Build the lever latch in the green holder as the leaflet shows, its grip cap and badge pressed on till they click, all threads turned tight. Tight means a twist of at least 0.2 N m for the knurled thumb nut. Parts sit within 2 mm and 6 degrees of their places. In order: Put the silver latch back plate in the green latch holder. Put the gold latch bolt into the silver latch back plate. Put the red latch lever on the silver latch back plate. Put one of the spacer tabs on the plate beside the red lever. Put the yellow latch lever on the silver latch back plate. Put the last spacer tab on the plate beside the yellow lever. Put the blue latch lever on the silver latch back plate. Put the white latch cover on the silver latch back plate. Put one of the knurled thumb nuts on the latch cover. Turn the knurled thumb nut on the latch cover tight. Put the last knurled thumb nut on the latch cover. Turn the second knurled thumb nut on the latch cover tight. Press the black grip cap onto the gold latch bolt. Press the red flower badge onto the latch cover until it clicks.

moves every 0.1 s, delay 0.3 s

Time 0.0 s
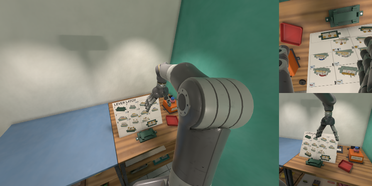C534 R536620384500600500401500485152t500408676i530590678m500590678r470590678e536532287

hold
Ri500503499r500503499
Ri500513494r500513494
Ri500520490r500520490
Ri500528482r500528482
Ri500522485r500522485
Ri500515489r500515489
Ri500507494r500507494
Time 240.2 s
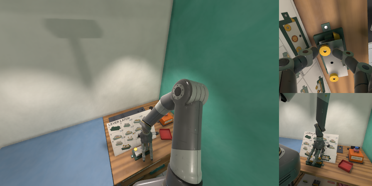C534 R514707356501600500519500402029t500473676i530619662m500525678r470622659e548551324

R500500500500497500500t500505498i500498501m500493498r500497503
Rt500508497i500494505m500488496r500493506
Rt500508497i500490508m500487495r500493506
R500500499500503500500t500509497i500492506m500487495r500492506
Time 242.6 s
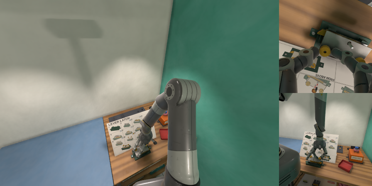C534 R513707356500600500433500426026t500474675i530612667m500523677r470610668e540549322

R500500500500453500500i500507494m500501501r500508494
R500500500500453500500i500506495r500507495
R500500500500453500500m500501501
R500500500500464500500i500502498r500502498
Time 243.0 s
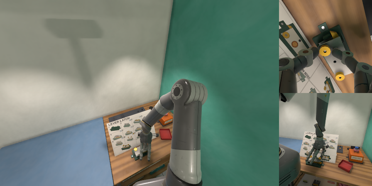C534 R513707356500600500500500400028t500473675i530619662m500524677r470619662e547551324

R500500500500484500500r500501499
Ri500501499
Ri500501499
hold
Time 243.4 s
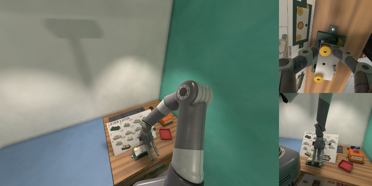C534 R513707356500600500557500418029t500473675i530623658m500525678r470623658e553553325

hold
R499501499t500499501
Rt500504501m500494500
R500501500
Rt500505500m500494500
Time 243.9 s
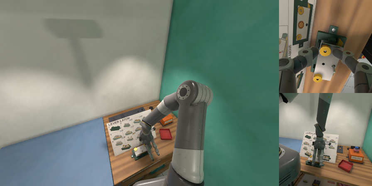C534 R514707356500600500557500418029t500473675i530624657m500525678r470624657e553554325

Rt500501500m500494500
Rt500506498i500499501m500492497r500499501
Rt500514495i500495504m500479491r500494505
Rt500523490i500493506m500468483r500493506
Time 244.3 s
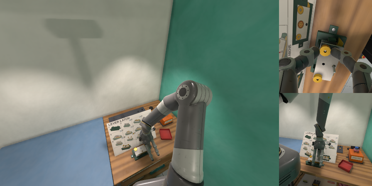C534 R513708356500600500557500418022t500475676i530624657m500521679r470624657e553554325

Rt500524489i500492506m500466482r500493506
R500499500500509500500t500524489i500492506m500465482r500492506
R500499500500527500500t500524490i500492506r500492506
R500500500500539500500t500523491i500492505r500492506
R500502500500542500500t500518493i500492505m500469485r500492505
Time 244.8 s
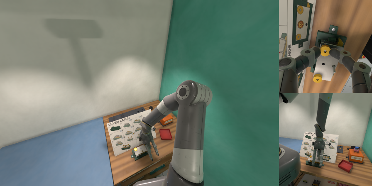C534 R513708356500600500557500418018t500478675i530618662m500519678r470618662e553554325

R500504501500542500500i500492505m500476488r500493504
R501504501500542500500i500492504m500475487e483497500
R501504501500542500500t500514494i500492504m500474486r500495503e483498500
R501504501499542500500i500493504m500473486r500494503e484499500
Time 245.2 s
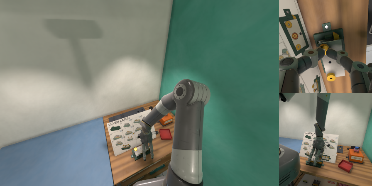C534 R513707356500600500509500400002t500486672i530609668m500512675r470609669e549551324

R502504501499533500500e488500501
R502504500500516500500i500495503r500496502
Rr500496502
hold
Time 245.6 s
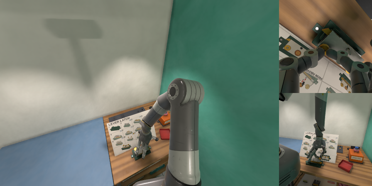C534 R513707356500600500447500415003t500486673i530600673m500512675r470602673e542549322

hold
R502505500499520500500
R502505500499540500500
R502505500500547500500
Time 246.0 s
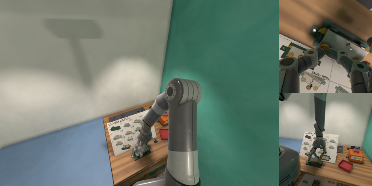C534 R513707356500600501436501423003t500486673i530595676m500512675r470597675e540549322

R502505499500544500500
R503505499499528500500
R502505499499511500500
hold
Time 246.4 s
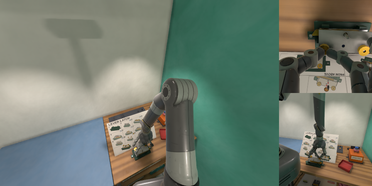C534 R513707357500600501405500468003t500486673i530595676m500512675r470596676e536548321

hold
Rt500512494i500501499m500476487r500501499
Rt500502499i500513493m500490495r500513493
Rt500490502i500525485m500508501r500521487
Rt500486503i500519488m500514502r500522486
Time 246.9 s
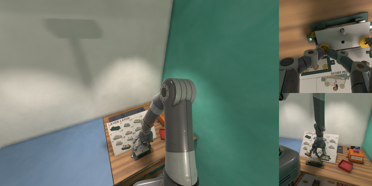C534 R513706357499600500401499483004t500486673i530596676m500512676r470596676e534548321

Rt500483504i500515488m500516503r500516489
Rt500481505i500505495m500513503r500511491
Rt500480506i500510491m500504501
Rt500479506i500510491
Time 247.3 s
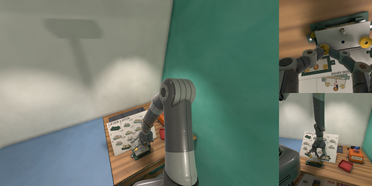C534 R513707357500600500401500484017t500483672i530616664m500523677r470620662e534548321

R501497500t500492502m500498500r500504497
R500484499t500503500i500505496
R500470501t500507499i500504496r500502498
R500458505i500503498
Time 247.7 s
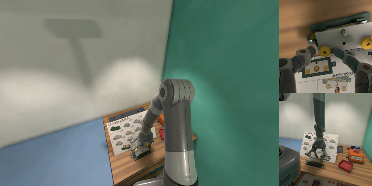C534 R513708356500600500401500485040t500465677i530621660m500528678r470622659e533548321

R500451513501500500500t500508499i500501499m500496500
R499446524503500500500t500507498i500498502m500491498r500498502
R499445531503499500500t500505499i500499501m500496500r500499500
R499445534503499501500t500507498i500499500m500492497r500498502
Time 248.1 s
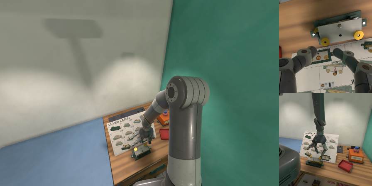C534 R513693358500600501401500485033t500470677i530626656m500526678r470625657e537542311

R499446537504500501500t500501500i500501499m500502500r500501499
R499448540504500500500m500502501
R498454546504499500500
R498461553504499501500
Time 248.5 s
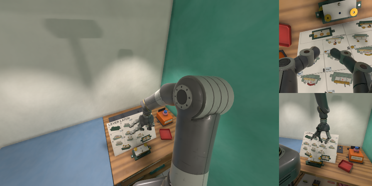C534 R513668372499600507401500484019t500477675i530623658m500519677r470624658e538535297

R498470557504499501500
R498479561504499500500
R498488564505500500500
R498496565505500501500
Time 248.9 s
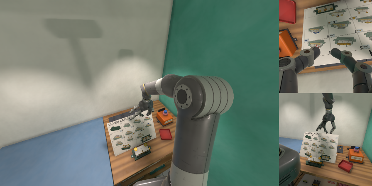C534 R512649393498599513401500483023t500476675i530625657m500522678r470624657e539535298

R498505565505499501500
R498513564506499500500
R498522561506499500500
R498531556506499500500
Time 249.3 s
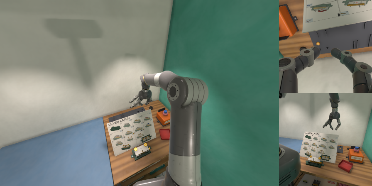C534 R511644421497598518402500482023t500476675i530625657m500522678r470624657e540544315

R499540551506500501500
R498548545507500501500
R499554539507499500500
R499557533506499500500
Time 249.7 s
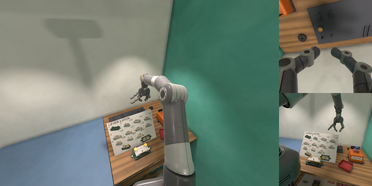C534 R510655447496597524402501481023t500476675i530625657m500522678r470624657e538562336

R499558531506499501500
R499559530506499501500
R499557527505499500500
R498553522504499500500
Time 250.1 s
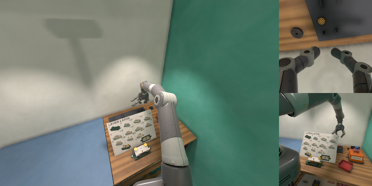C534 R510679464496595531402502481023t500476675i530625657m500522678r470624657e535582349

R499545517
R499537511503500500500
R499525506
hold
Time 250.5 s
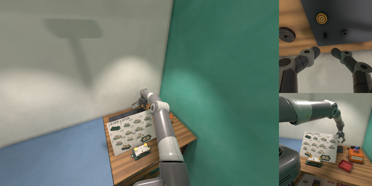C534 R509703474495594535402502480023t500476675i530625657m500522678r470624657e533605357

R500502501
hold
R500501500
hold
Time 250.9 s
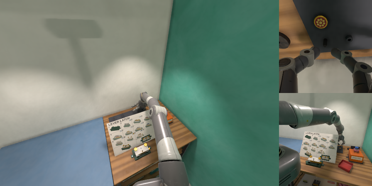C534 R509711477495593537402503480023t500476675i530625657m500522678r470624657e531616359

R501501500
R500507501
R500514502
R499516502
R500513501
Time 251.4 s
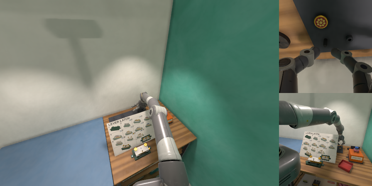C534 R509712477495593537402503480023t500476675i530625657m500522678r470624657e531616359

R500506501
hold
hold
Rt500503501m500495500
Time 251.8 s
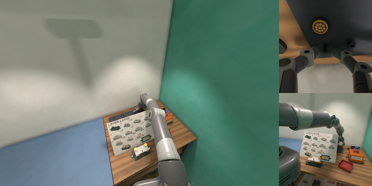C534 R509718478495593537402503480023t500476675i530625657m500522678r470624657e530623360

Rt500504501m500494500
Rt500505500
Rt500506500m500494500
Rt500506500m500494500
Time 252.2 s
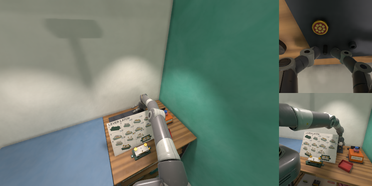C534 R509718478495593537402503480020t500477676i530625657m500520678r470624657e529623360

Rt500505500m500494500
Rt500501499m500498499
Rt500505498i500498502m500491496r500498502
Rt500510495i500494505m500483491r500493506
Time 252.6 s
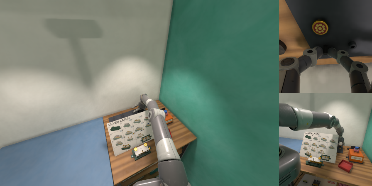C534 R509718478495593537402503480008t500483676i530625657m500514679r470624657e529623360

Rt500515493i500493506m500478489
R500499500t500514494i500492506m500479490r500492506
R500495500i500492506r500492506
R500489500i500492506r500492506
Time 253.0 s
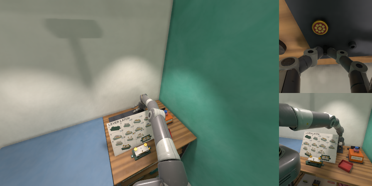C534 R509718478495593537402503480005t500484676i530621660m500512677r470621660e529623360

R501483498i500492505r500492505
R501479495i500492505r500492505
R501476494i500492505r500492505
R501476494i500492505r500492505
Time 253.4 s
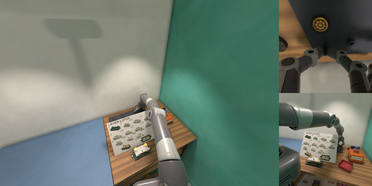C534 R509715478495593537402503480004t500484675i530612667m500512677r470612667e530621360

R501485496i500492504r500492504
hold
hold
Ri500496501r500496502
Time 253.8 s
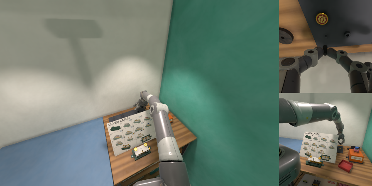C534 R509705476495592538402503480004t500484675i530602673m500512677r470602673e532609358

R499497498499499500500
R500484492499496499500
R500469485498492498500
R500454477497488498500
